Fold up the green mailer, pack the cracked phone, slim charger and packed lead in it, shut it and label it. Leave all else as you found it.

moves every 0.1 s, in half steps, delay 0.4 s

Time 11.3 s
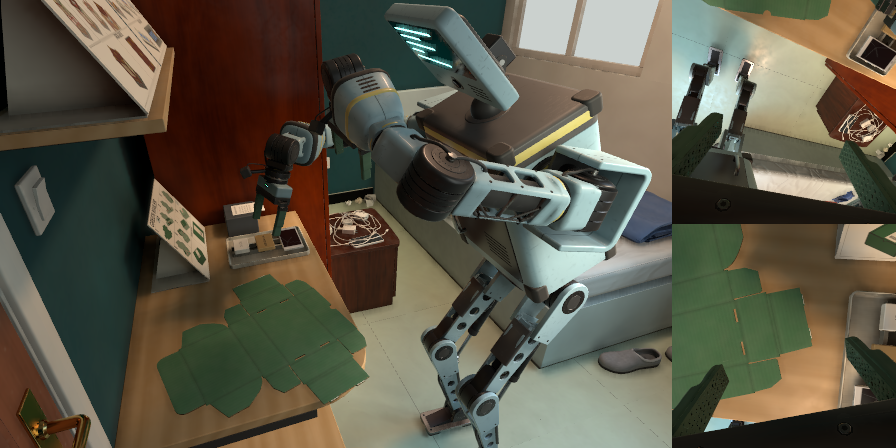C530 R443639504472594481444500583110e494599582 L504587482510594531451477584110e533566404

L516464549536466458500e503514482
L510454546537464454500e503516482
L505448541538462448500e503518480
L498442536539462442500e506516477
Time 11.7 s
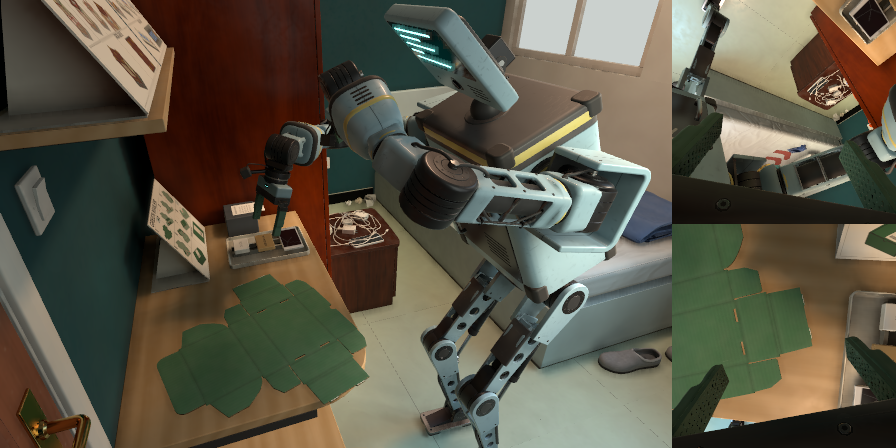C530 R443639504471594481444500583110e494599582 L508582493518580557429470564110e533568401

L489438530539462438500e506520477
L480434523538462432500e503520482
L469432513537462427500e505516481
L455436504538462421500e505518481
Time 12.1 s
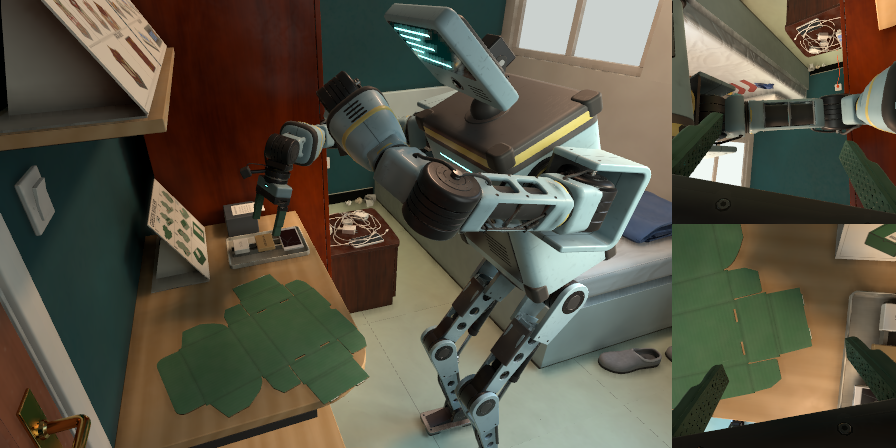C530 R443639504471594481444500583110e494599582 L510572503523552582407488534110e534571397

L443440492539462417500e508518477
L432450482539464413500e508522477
L422460472540466412500e508522479
L413474463540466410500
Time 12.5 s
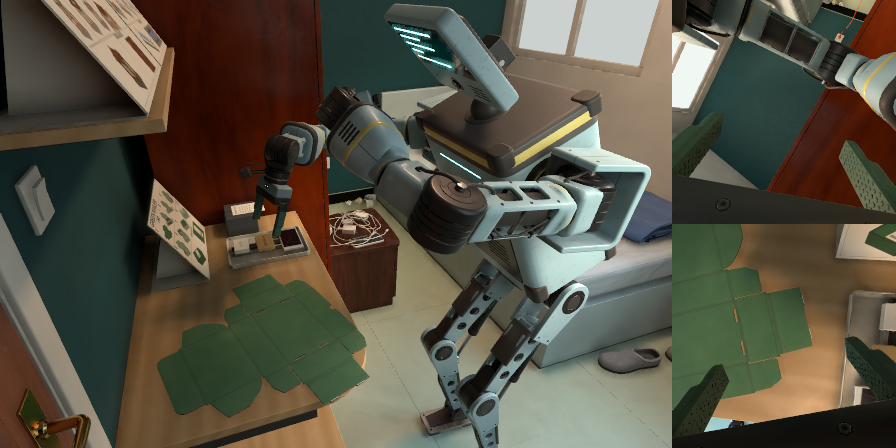C530 R443639504472594481444500583110e494599582 L504557507514515598406533509110e535574393

L407492453540466410500
L404510443541466406500
L405530437543468406500
L409548429542466408500
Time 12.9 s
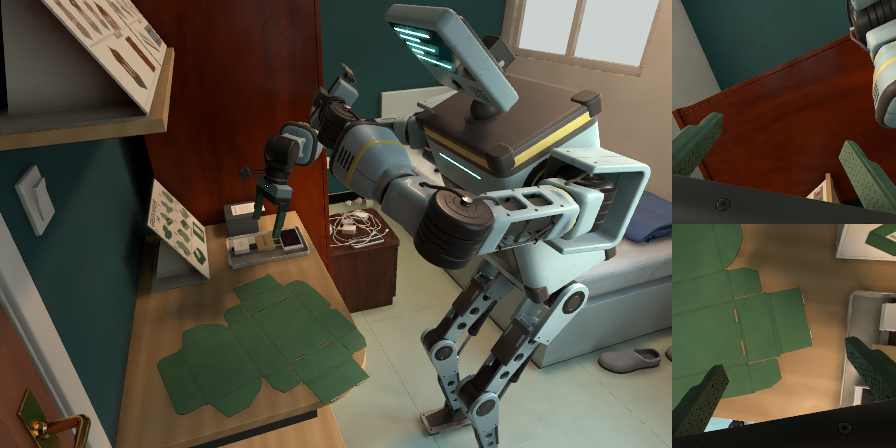C530 R443639504472594481444500583110e494599582 L488547502486483598445583507110e537578388

L416568424542464410500
L426584422542462410500e511518482
L440598423541462414500e511514484
L455608421539460417500e513512482
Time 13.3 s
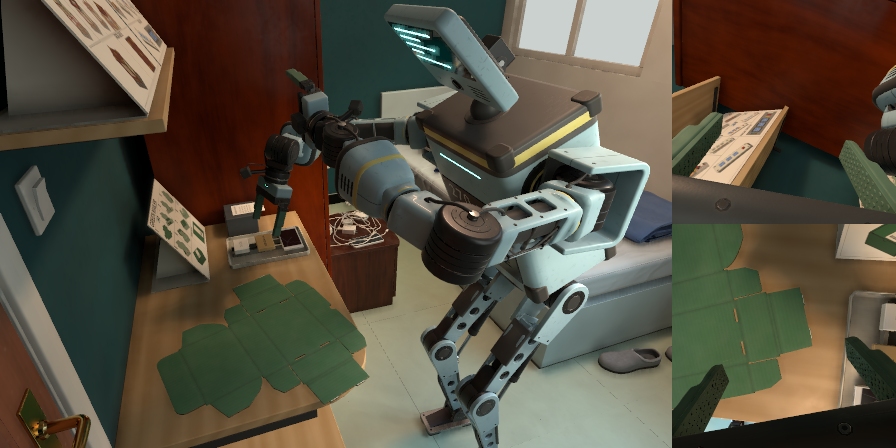C530 R443639504472594481444500583110e494599582 L468551489448477582507595531110e539582384

L471616420536458419500e513514482
L487622421534456423500e511514486
L501622423529456428500e511512486
L515616425526454431500e510510488
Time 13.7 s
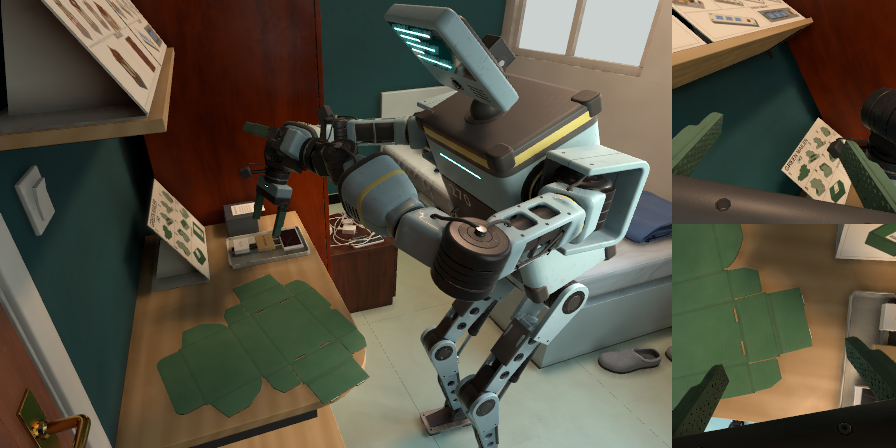C530 R443639504472594481444500583110e494599582 L453570472419499559547559566110e542586380

L527610428521454437500e510510488
L537602429518454442500e513510486
L542592432513456447500
L548580433508456453500
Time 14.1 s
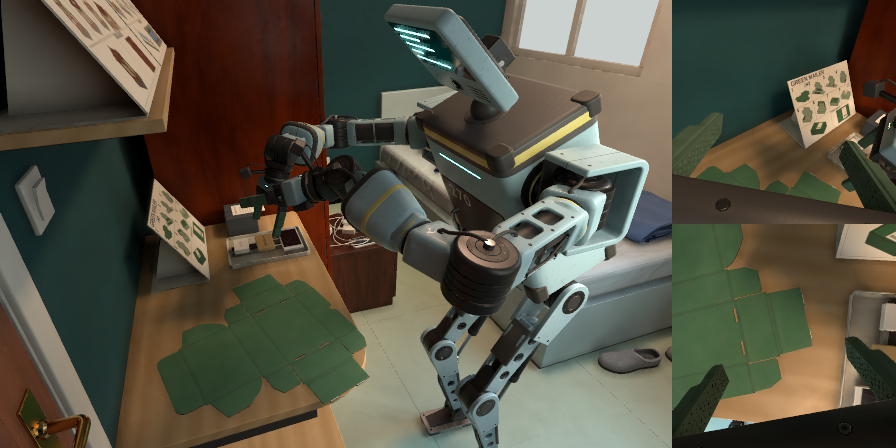C530 R443639504472594481444500583110e494599582 L452597454413536535541511591110e545590376

L549570438505460458500
L549560442505460462500
L546548445502464468500
L545540449499466469500
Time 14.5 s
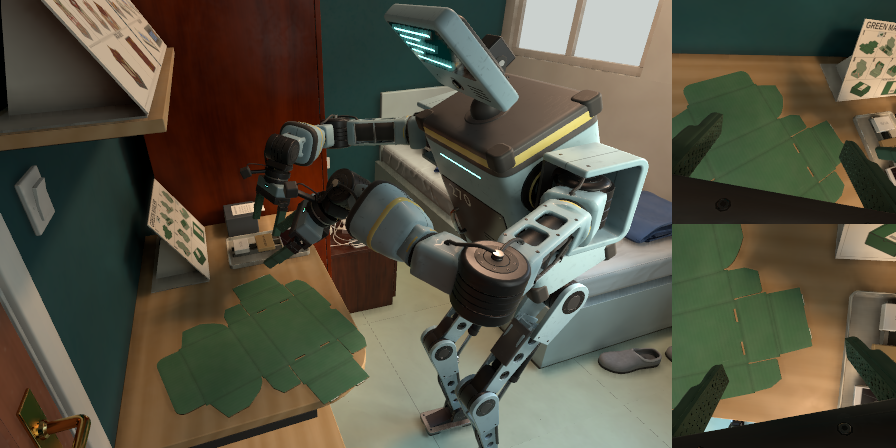C530 R443639504472594481444500583110e494599582 L460618439427566514507487599110e548592373

L543534453497468473500
L540528458496472477500e507512493
L537524462497476481500e507514495
L532518467497478483500e505510497
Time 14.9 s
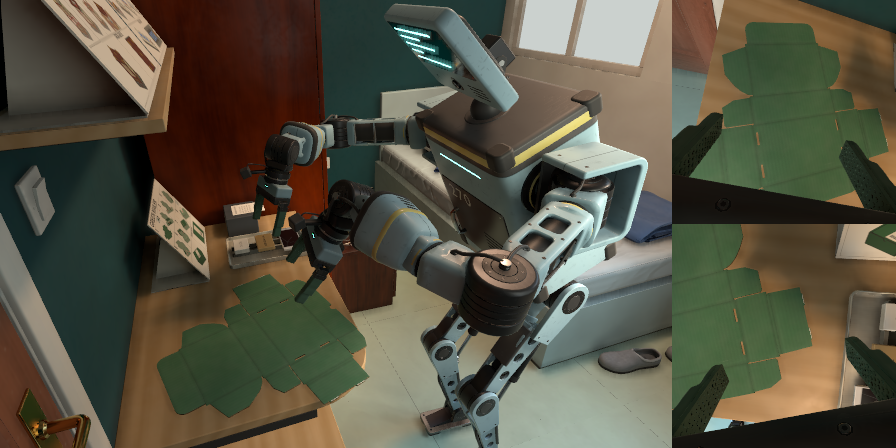C530 R443639504472594481444500583110e494599582 L471631427445584498475486596110e550595370

L527512474496482487500
L524510480496486489500
L519508483497488491500
L512506488497492493500
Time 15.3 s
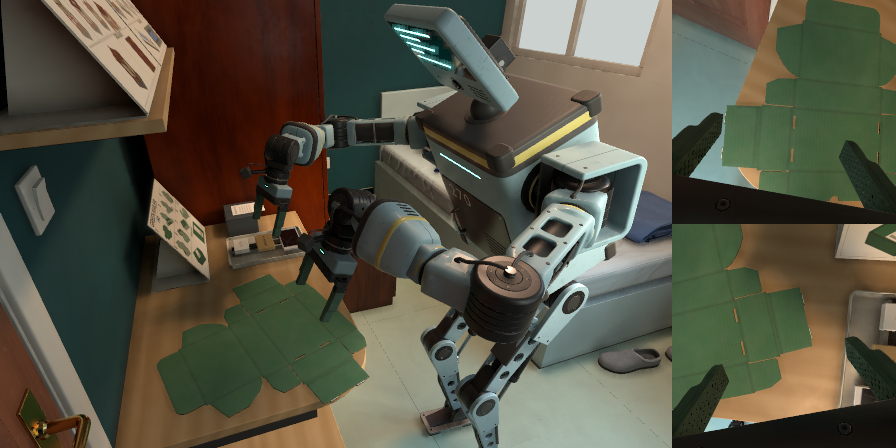C530 R443639504472594481444500583110e494599582 L480637418462591487454493588110e552597369

L507504493499496496500
L502500498
hold
hold
